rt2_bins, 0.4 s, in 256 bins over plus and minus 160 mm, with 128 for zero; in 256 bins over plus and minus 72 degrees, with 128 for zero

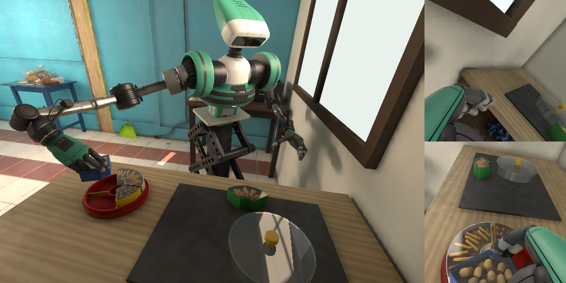R 225 -646 106, -22 36 -91, 86 51 -1, 55, tips 15 11 124, 23 81 125, 7 82 125, -10 43 56, -22 42 51. L 400 66 71, 26 -93 -26, -96 -26 -1, 96, tips 15 12 123, 21 -106 124, 4 -106 125, -13 -107 122, -28 -104 102. Base. Camera 866 -607 467, -76 47 -44, 51 86 3

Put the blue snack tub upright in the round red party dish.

0 130 135 109 128 127 127 147 128 128 128 128 128 128 128 128 128 128 128 128 128 128 128 128 128 128 128 128 128 0 128 128 128 128 128 128 128 128 128 128 128 128 128 128 128 128 128 128
